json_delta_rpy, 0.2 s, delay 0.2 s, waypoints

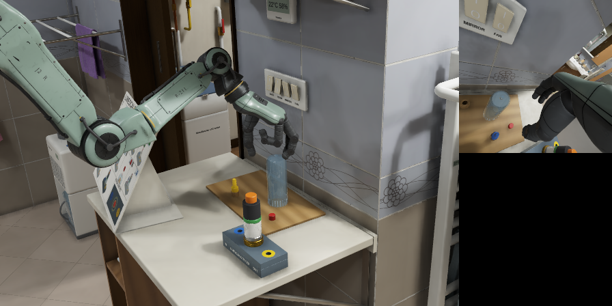R 693 30 205, -1 0 -100, 76 -65 -1, 68, tips 19 13 149, 31 99 150, 8 100 150, -13 48 80. Base. Camera 6 -1056 753, 43 81 -39, 87 -49 -7

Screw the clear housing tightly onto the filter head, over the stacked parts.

{"arm": {"position": {"x": 51.5, "y": 49.5, "z": -17.2}, "rotation": {"roll": 0.1, "pitch": -0.5, "yaw": -4.0}, "thumb": {"thumb_x": 0.1, "thumb_y": -0.5, "thumb_z": 0.0}, "index": {"index_x": 0.0, "index_y": 0.2, "index_z": 0.0}, "middle": {"middle_x": 0.0, "middle_y": 0.2, "middle_z": 0.0}, "ring": {"ring_x": 0.0, "ring_y": 0.2, "ring_z": -1.0}}, "base": {"forward": 0.8, "left": 0.0, "turn_left": 0.0}}
